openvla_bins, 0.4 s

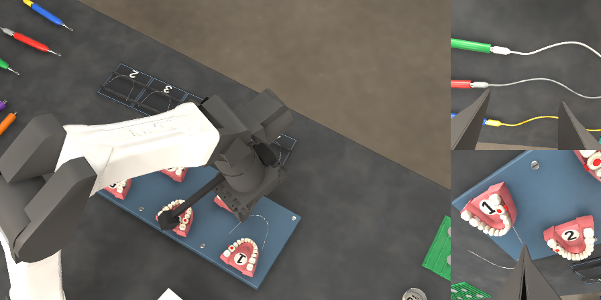R 27 108 959, 31 47 83, -59 -58 55, 0. L -526 -309 1143, -4 55 83, -79 -53 31, 75. Camera 931, 4 -54 -84

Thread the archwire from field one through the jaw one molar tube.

129 128 129 129 128 126 0 128 128 128 128 128 128 255
